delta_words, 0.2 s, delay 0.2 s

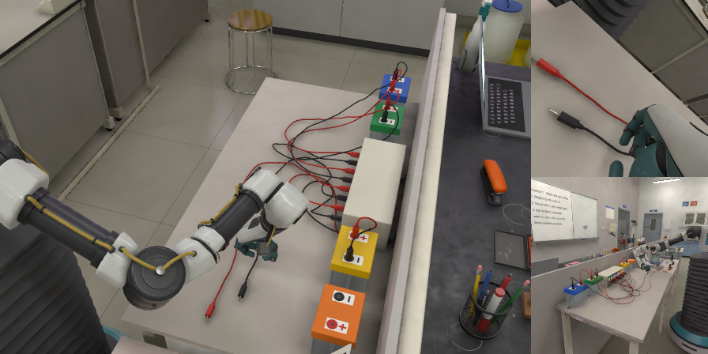R -11 973 781, 21 98 2, -90 19 39, 11, tips 18 29 106, 18 65 108, 6 44 74, -10 40 66, -22 39 59. Base. Camera 1019, 0 67 74, 100 0 0

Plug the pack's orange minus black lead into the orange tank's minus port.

R left 33 down 14 near 41 tipnear 2 ccw 7 tipleft 11 open 1t500500500i500500500m500500500r500500500l500499500 B500500500
